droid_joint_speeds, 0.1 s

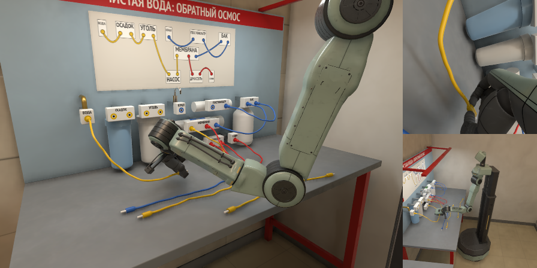R joints -26 9 106 -50 -98 15, 552 36 41, -15 -56 -81, 96 -29 3, 1, tips 22 40 128, 25 69 130, 8 52 81, -13 49 73. Torso joints 605. Base. Camera -41 609 396, 64 -73 -24, -76 -65 -1

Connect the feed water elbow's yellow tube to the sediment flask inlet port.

[0.21, 0.27, -0.02, 0.86, 0.07, -0.87, 1.00, 0.000, 0.000, 0.000, 0.000, 0.000, 0.000, 0.000, 0.000, -0.011, 0.000, 0.003, -0.017, 0.000, 0.000, 0.000, 0.00]
